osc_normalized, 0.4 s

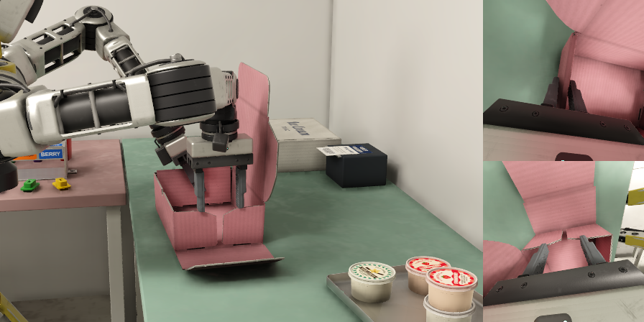R 422 -133 88, 1 0 -100, -100 5 -1, 62. L 449 109 45, 42 -14 -90, -13 -99 9, 19. Base. Camera 31 -1383 519, 31 91 -26, 95 -33 0

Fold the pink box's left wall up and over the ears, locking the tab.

[0.000, 0.000, 0.000, 0.000, 0.000, 0.000, -0.13, -0.001, 0.042, -0.015, 0.105, -0.112, 0.057, 0.97, 0.000, 0.000, 0.000]
